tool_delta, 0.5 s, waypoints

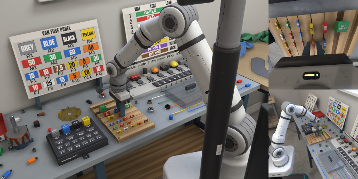R -96 684 973, 1 100 -1, -52 1 85, 21. Camera 725, -3 50 86, 100 5 0

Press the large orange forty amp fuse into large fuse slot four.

R501500503500500500479
